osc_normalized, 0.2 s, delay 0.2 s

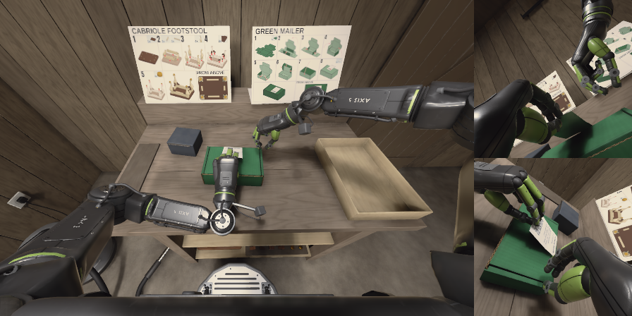R 526 -100 988, 2 6 -100, 25 97 7, 11, tips 15 34 125, 24 59 126, 6 60 125, -10 40 66, -22 39 59. L 471 13 987, 91 -4 -41, -41 2 -91, 0, tips 15 -40 123, 24 -52 124, 6 -53 124, -10 -42 58, -21 -41 52. Base. Head 0 49. Camera 102 0 1404, 66 0 -75, 0 -100 0

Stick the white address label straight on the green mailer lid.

[0.006, 0.106, -0.019, 0.000, 0.000, 0.000, 0.79, 0.000, 0.000, 0.000, 0.000, 0.000, 0.000, 0.000, 0.000, 0.000, 0.000, 0.000, 0.000, 0.000, 0.000, 0.000, -0.022, 0.001, -0.038, 0.000, 0.000, 0.000, 1.00, 0.000, 0.000, 0.000, 0.000, 0.000, 0.000, 0.000, 0.000, 0.000, 0.000, 0.000, 0.000, 0.000, 0.000, 0.000, 0.000, 0.000, 0.000, 0.000, 0.000]
